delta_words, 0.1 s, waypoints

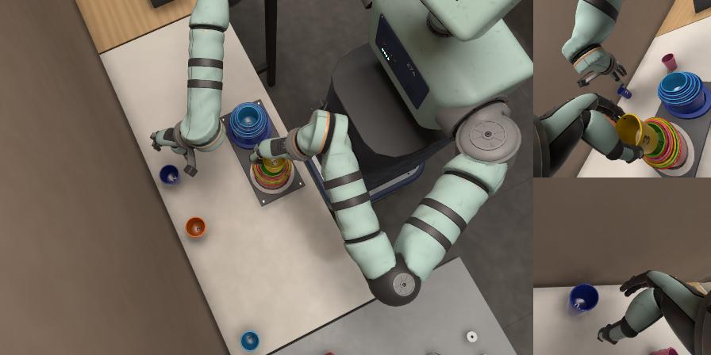R -240 952 278, -4 99 -12, -93 0 38, 67, tips 13 0 104, 18 79 106, 3 79 105. L 2 873 245, 0 100 0, 100 0 6, 47, tips 13 -5 104, 17 -65 105, 3 -65 105. Base. Camera 1050, -1 98 22, 100 1 0

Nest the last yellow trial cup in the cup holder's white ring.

R left 18 down 16 near 44 tipnear 3 tipleft 2 close 1t500500501i500500500m500500500 L right 0 tipaway 0 close 14t500489500i500507499m500504499 B500500500
